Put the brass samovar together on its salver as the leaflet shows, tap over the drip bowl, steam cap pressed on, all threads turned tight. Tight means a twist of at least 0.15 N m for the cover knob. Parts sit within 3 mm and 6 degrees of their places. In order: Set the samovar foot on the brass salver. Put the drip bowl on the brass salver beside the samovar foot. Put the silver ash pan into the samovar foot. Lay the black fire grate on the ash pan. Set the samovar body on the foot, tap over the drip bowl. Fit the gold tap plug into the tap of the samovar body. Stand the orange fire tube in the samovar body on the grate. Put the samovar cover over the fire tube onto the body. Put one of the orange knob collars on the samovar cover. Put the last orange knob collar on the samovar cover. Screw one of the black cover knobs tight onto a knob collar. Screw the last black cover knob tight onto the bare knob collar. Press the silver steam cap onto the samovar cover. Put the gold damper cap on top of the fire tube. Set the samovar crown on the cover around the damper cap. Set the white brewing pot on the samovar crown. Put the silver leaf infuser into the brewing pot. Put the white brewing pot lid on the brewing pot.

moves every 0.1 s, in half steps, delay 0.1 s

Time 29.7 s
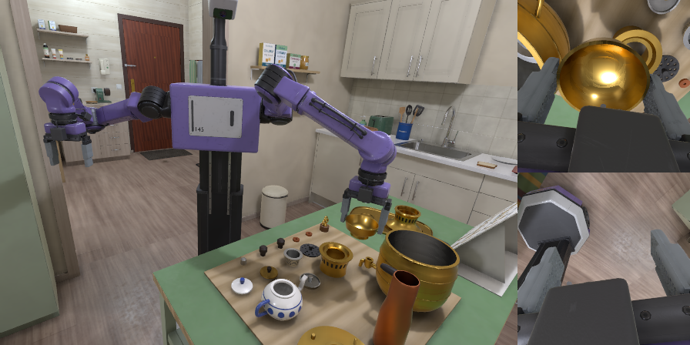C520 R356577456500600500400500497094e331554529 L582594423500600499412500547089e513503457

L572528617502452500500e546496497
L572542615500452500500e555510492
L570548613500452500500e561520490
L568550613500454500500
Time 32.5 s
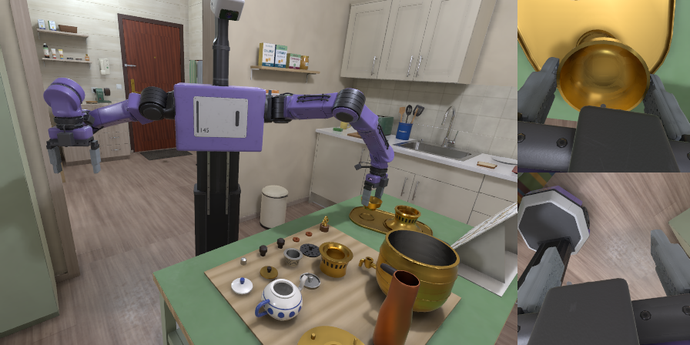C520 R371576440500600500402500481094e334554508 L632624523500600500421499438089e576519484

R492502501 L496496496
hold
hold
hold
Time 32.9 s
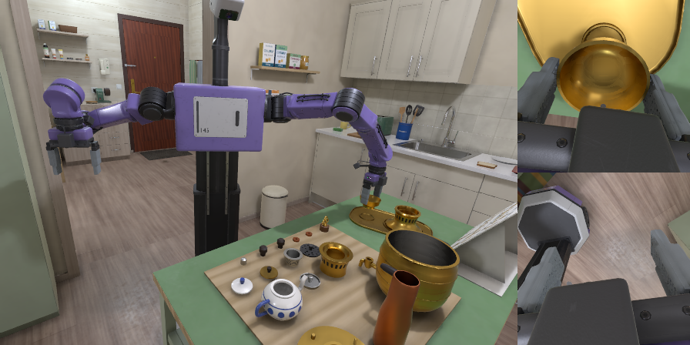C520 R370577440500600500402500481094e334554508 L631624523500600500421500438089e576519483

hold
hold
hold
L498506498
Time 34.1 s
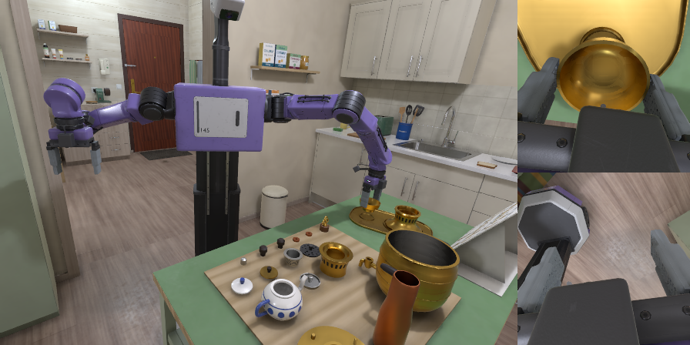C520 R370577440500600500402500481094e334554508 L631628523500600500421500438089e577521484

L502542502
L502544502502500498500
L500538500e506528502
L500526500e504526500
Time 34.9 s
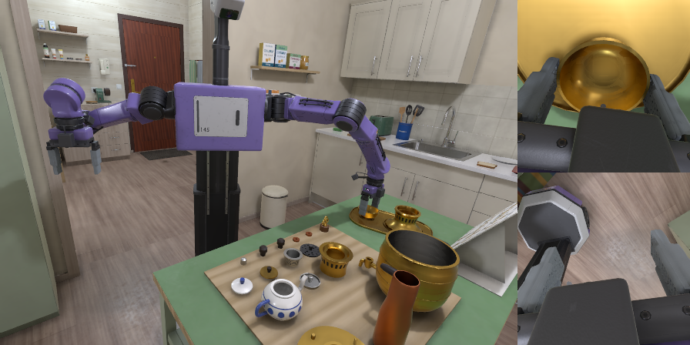C520 R370577440500600500402500481094e334554509 L631637523501600501421501438089e579527485

L500500500500500500510
hold
hold
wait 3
Le509484513
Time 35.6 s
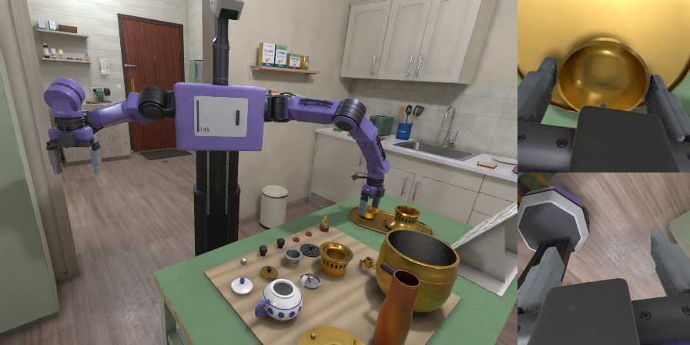C520 R370577440500600500402500481094e334554509 L631637523501600501421501438094e579527485

Le520464530
Le531448548
L500498502e534440561
Le533440569
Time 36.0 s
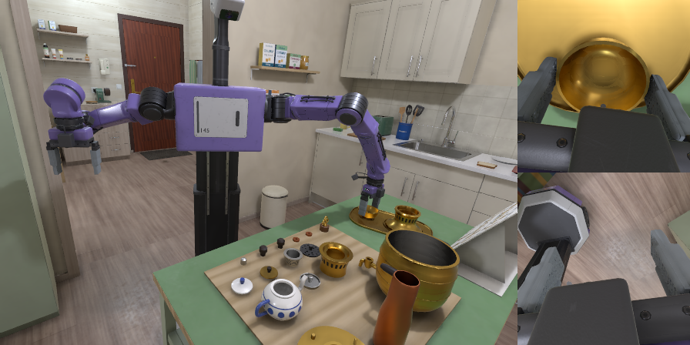C520 R370577440500600500402500481094e334554508 L631637523501600501421501438094e583520491

Le531450570
Le527458570
Le523466568
Le521472568
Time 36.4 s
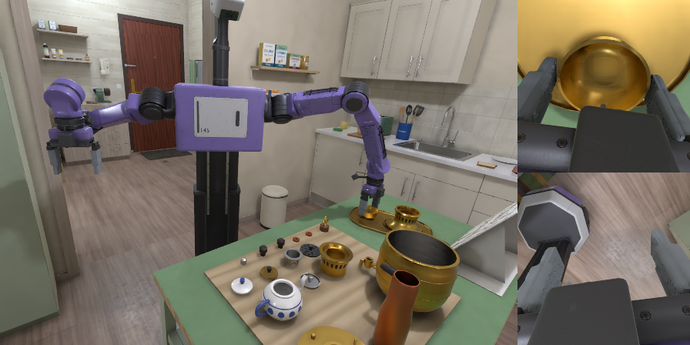C520 R370577440500600500402500481094e334554508 L631637523500600501421501438094e588512503

Le516478557
hold
L500500500
hold
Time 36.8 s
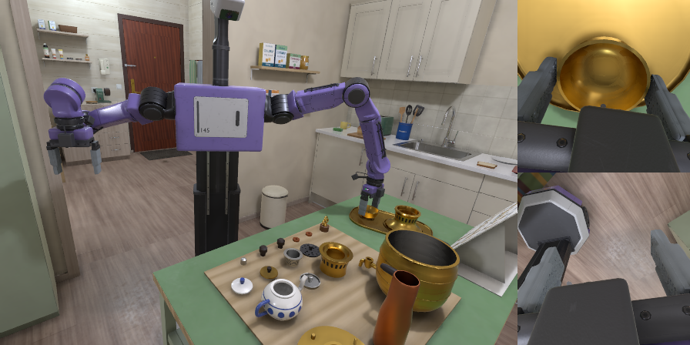C520 R370577440500600500402500481094e334554508 L631637523501600501421501438094e590509510

hold
hold
L500498500
L500484500
L500464500
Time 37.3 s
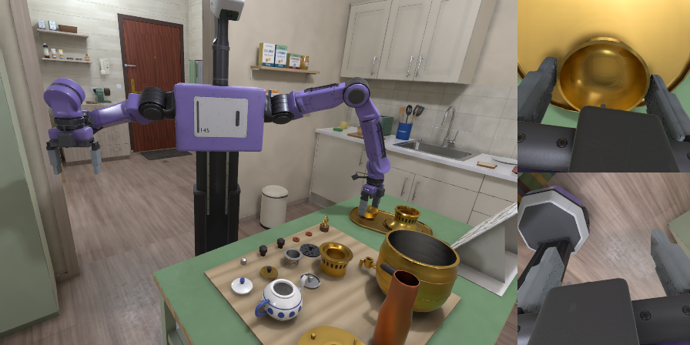C520 R370577440500600500402500481094e334554508 L631637523501600501421501438094e590509510

L494434494498502500500
L485416483498504500500
L465420455498514500500
L447440428498524498500
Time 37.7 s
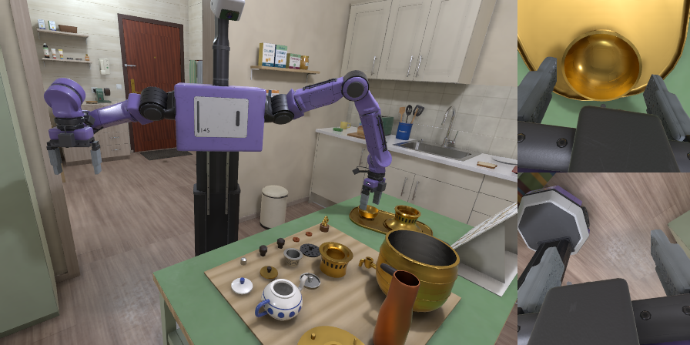C520 R370577440500600500402500481094e334554508 L630626521501600500420501440094e584498508

L429466405496534498500
L421484394494538498460
L418494390492540497460
L418498390492540497460
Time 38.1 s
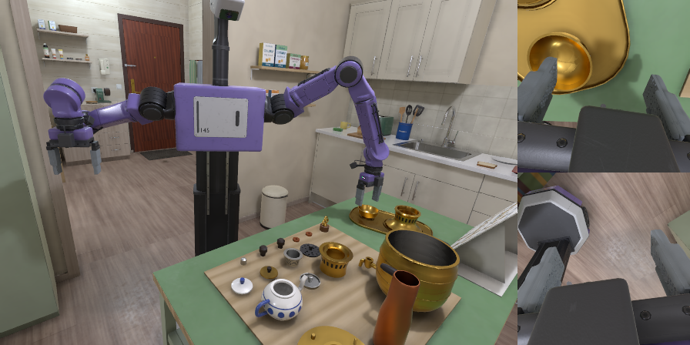C520 R370577440500600500402500481094e334554508 L618620505502600497410501456065e576490504

L418498390492542499476
L418498390492542499500
L416496388492542499500e461488463
L416496388492542499500e459490459
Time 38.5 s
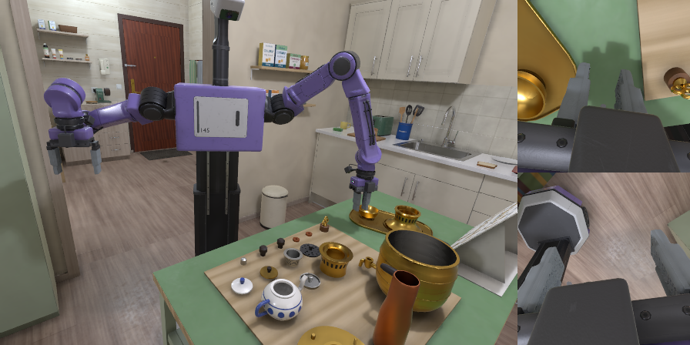C520 R370577440500600500402500481094e334554508 L604619487502600492402501479030e571487499

L416496388492542499500
L414498390492542501500
L416498390492540501500
L416496390492540501500
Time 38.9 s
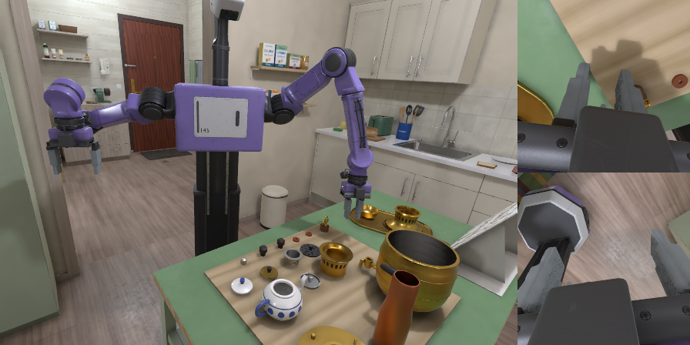C520 R370577440500600500402500481094e334554508 L589619467500599488400500504030e563486491

L416496390492540501500
L414496390492542501500
L414498390492542503500
L414498390492542503500
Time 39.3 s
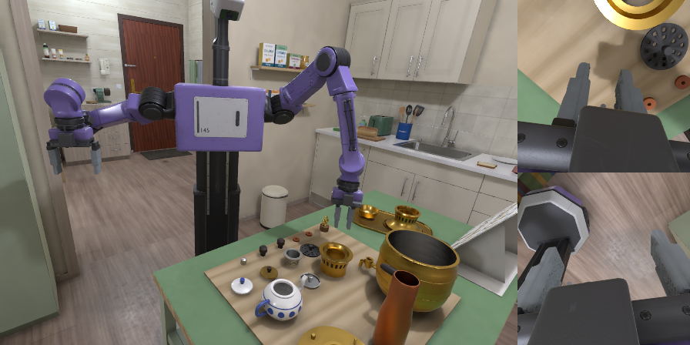C520 R370577440500600500402500481094e334554508 L574618449496599484404501528030e555488484

L416500390492542503500
L416504390492542503500
L414508390494540506500e457538453
L415516394494540506500e459546453
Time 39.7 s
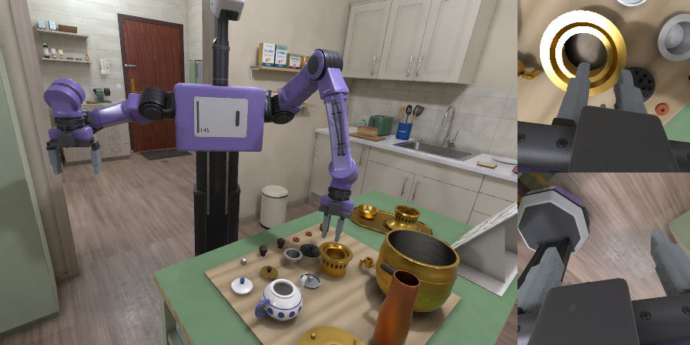C520 R370577440500600500402500481094e334554508 L560619430490598482414501551030e548492477

L428528409494532504500
L443542428496524504500
L465548455
L484548475498506502500
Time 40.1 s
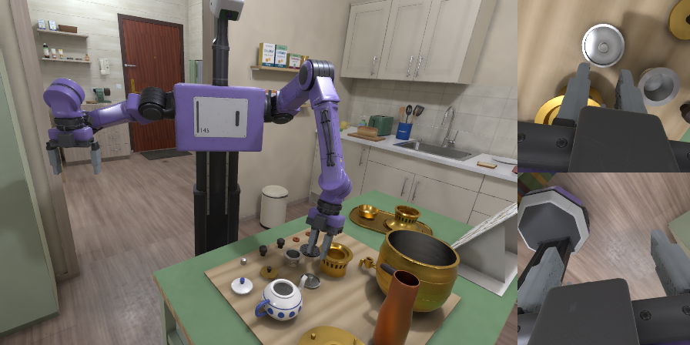C520 R370577440500600500402500481094e334554508 L547624415484597482425500566030e543502469

L495538490
L500526496
L500514500
hold
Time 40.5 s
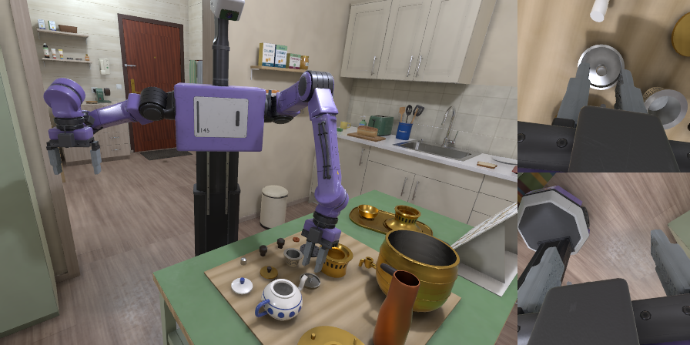C520 R370577440500600500402500481094e334554508 L546630413483597482426500567030e544507468

hold
hold
hold
Le518500505
Le537504511
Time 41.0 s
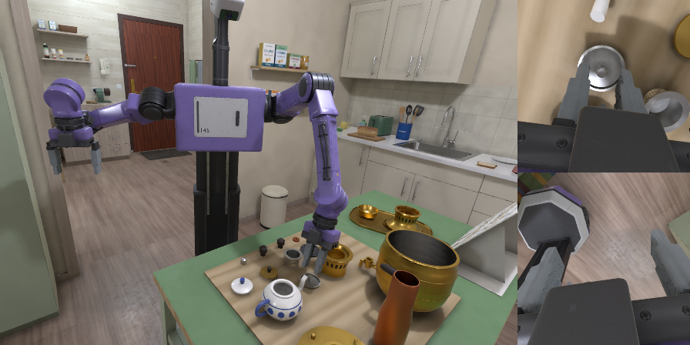C520 R370577440500600500402500481094e334554508 L546630413483597481426500567030e544507468

Le551504518
Le553508518
Le551510520
Le551512520
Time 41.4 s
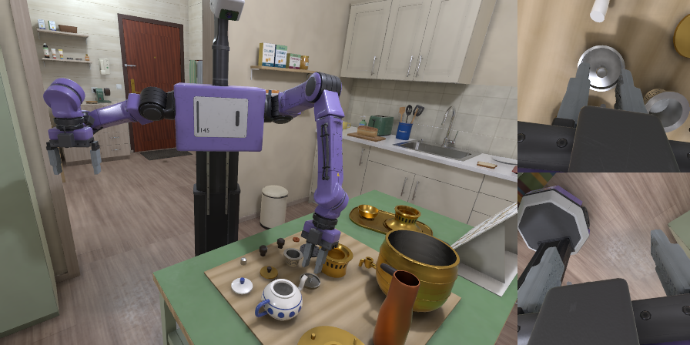C520 R370577440500600500402500481094e334554508 L546630413483597481426500567030e553508470

Le551516522
Le551518522
Le550522524
Le552526526
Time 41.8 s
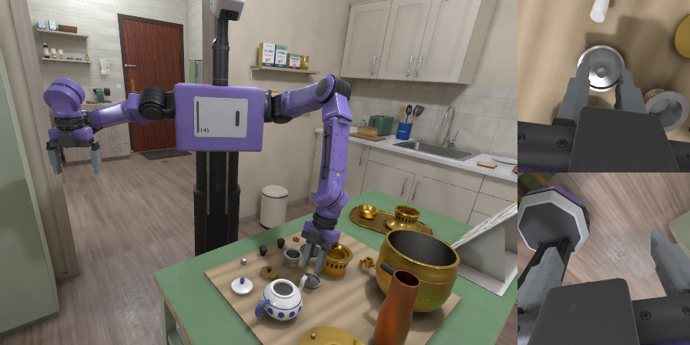C520 R370577440500600500402500481094e334554508 L546630413483597481426500567030e562511474

Le554532528
L500500500e558540532
Le556544534
L500500500e557552540
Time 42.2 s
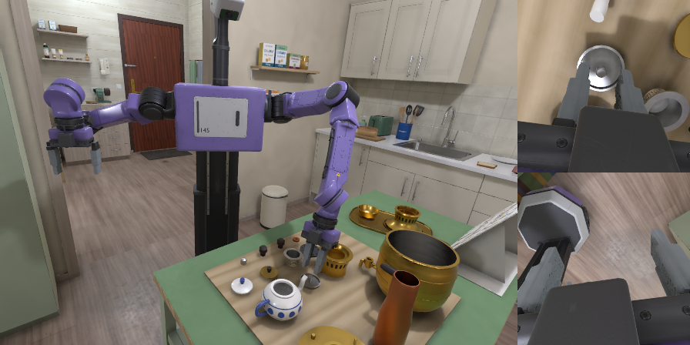C520 R370577440500600500402500481094e334554509 L546630413483597481426500567030e571517479

Le553560540
Le551566544
Le545568543
Re500500500 Le537572541
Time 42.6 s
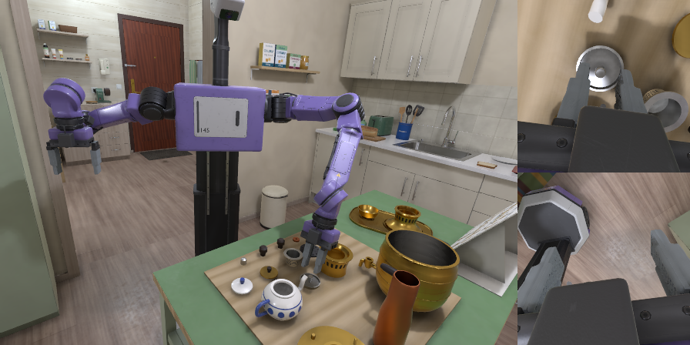C520 R370577440500600500402500481094e334554508 L546630413483597481426500567030e580528486

Le527570536
L502500500
hold
hold
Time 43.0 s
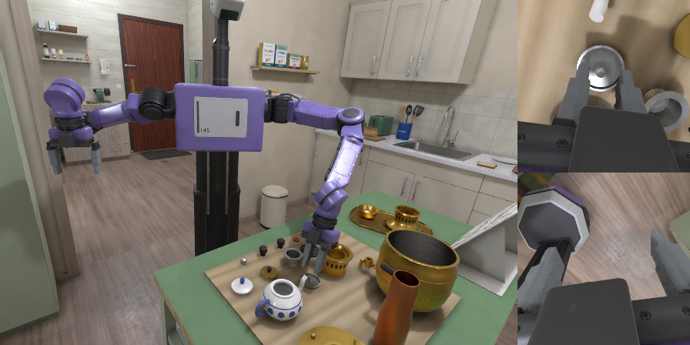C520 R370577440500600500402500481094e334554508 L546630413484597481426500567030e583536491

hold
L500514500
L500528500
L500540500e492524493
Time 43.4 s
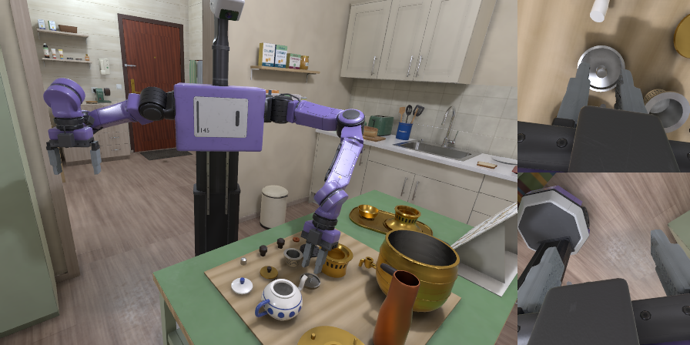C520 R370577440500600500402500481094e334554508 L546632413484597481426500567030e583537490

L500542500
L500534500
L500524500
L500512500
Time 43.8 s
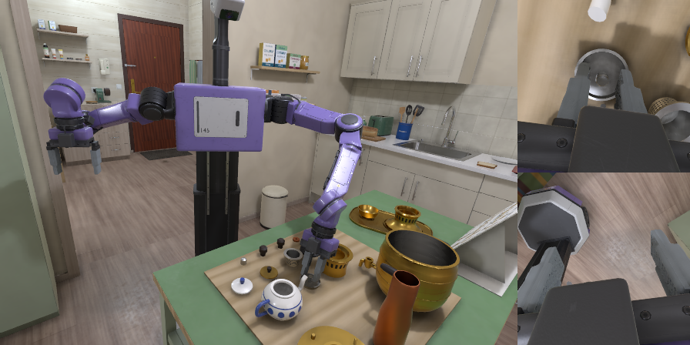C520 R370577440500600500402500481094e334554508 L546638413483597481426500567030e582541489

hold
hold
hold
L500500500500500500470
hold
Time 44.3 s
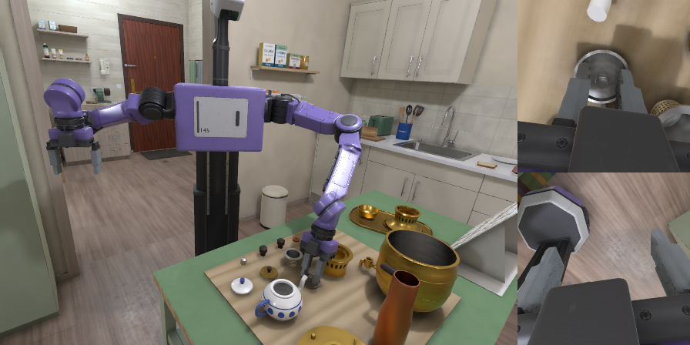C520 R370577440500600500402500481094e334554508 L546639413484597481426500567022e581541489

hold
hold
L500492500
L500476500
L500448500
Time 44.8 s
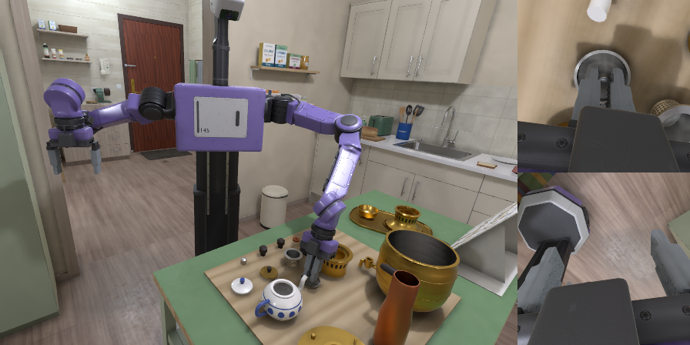C520 R370577440500600500402500481094e334554508 L546638413483597481426500567012e582540489

L502416500
L509396509500498500500e526456532
L526390522502494500500e536456551
L549410540502484502500
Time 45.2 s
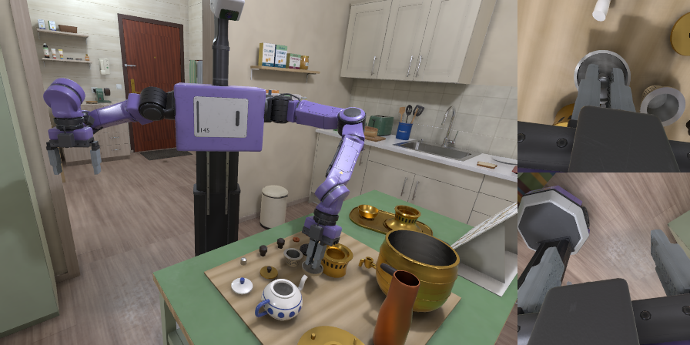C520 R370577440500600500402500481094e334554509 L547622414484597481425501566012e586533494

L576440558502470502500
L593468571502460502500
L603482578502454500500
L605488580500454500500
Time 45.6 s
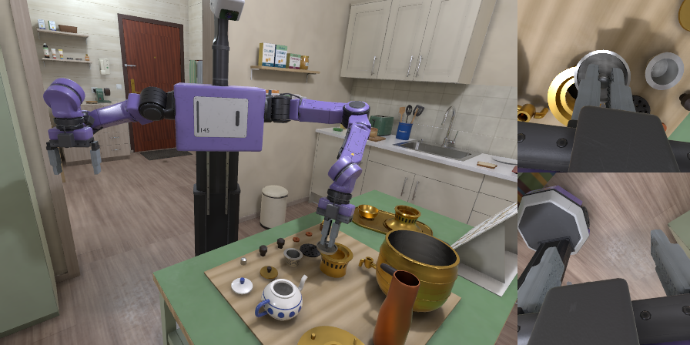C520 R370577440500600500402500481094e334554508 L562614424487597478413500549012e593529510

L604490582500452500500
L604492582502452500500
L604490582502452500500
L604490582502452500500
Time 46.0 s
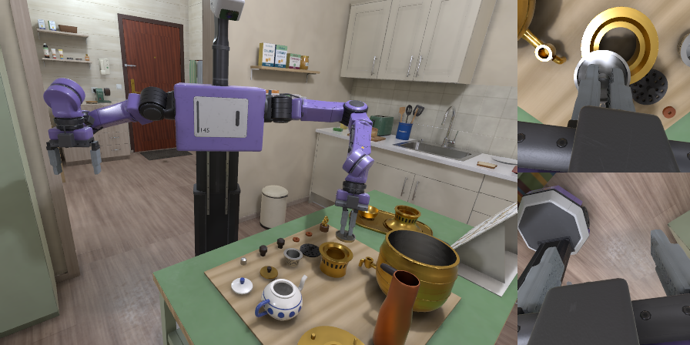C520 R370577440500600500402500481094e334554508 L580612438494597475403500524012e597531529

L606490582502452500500
L606492582502452500500
L606492582502452500500
L606492582500452498500e482520583
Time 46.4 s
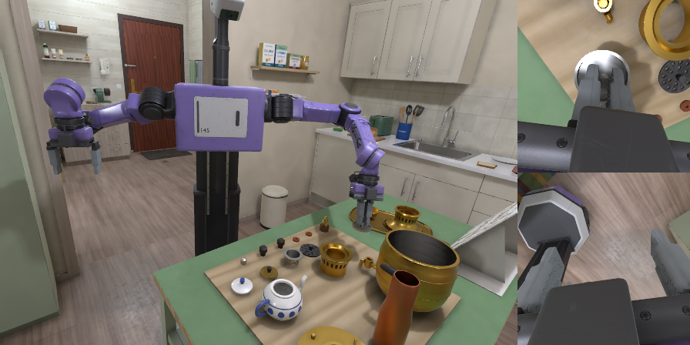C520 R370577440500600500402500481094e334554508 L597611451500597475400499496012e596535546

L606490582500452498500e481514573
L606490584502452498500
L606490584502452500500
L606490584500452500500
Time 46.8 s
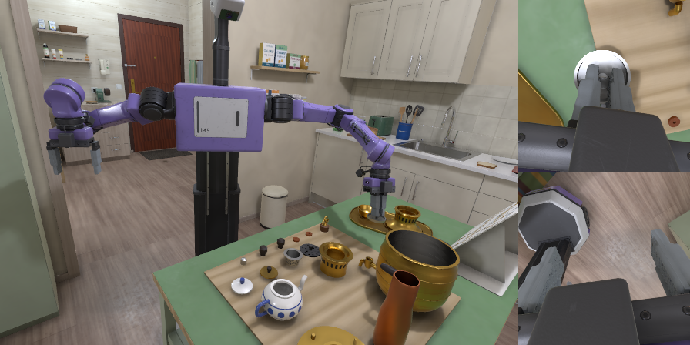C520 R370577440500600500402500481094e334554508 L616609465508597476405500468012e593538558

L604490582500452500500
L604490582500452500500
L604490582502452500500
L604490582502452500500
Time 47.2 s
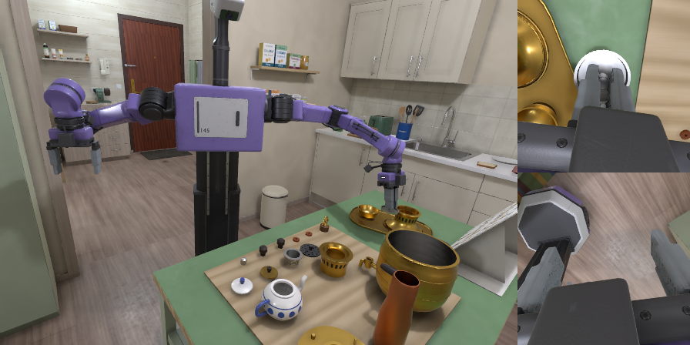C520 R370577440500600500402500481094e334554508 L634607479513597479418499443012e590539564

L602490584502452498500
L602490584500452498500
L602494584500454498500
L595506577500460498500
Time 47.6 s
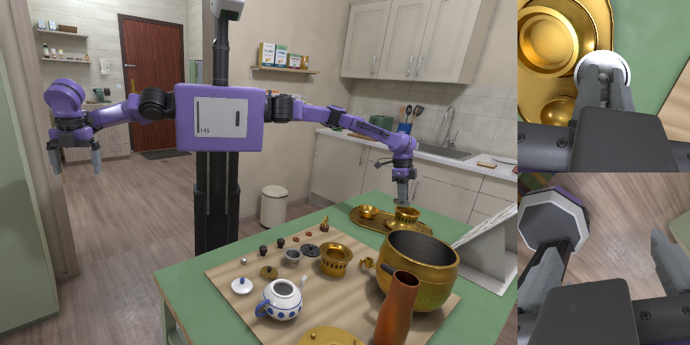C520 R370577440500600500402500481094e334554508 L651606493519597484437499422012e589539566

L580528562500468498500
L555544542500480498500
L532550524500490500500
L515544511
